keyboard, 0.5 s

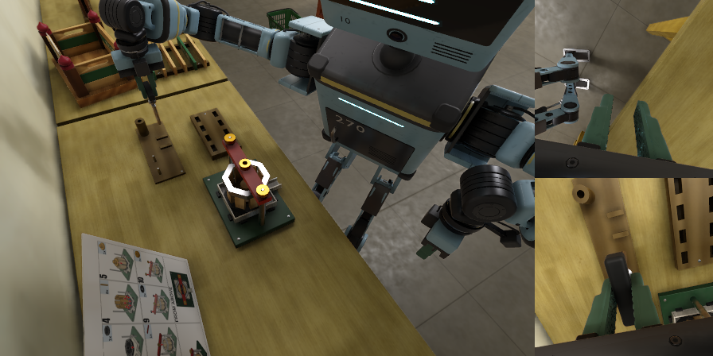R -315 506 689, -1 100 0, 89 0 45, 17. L 363 584 269, 0 100 0, -68 0 -73, 24. Base. Camera 1566, 2 79 61, 100 -3 0

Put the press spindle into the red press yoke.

R> d89 r35 s65 x16
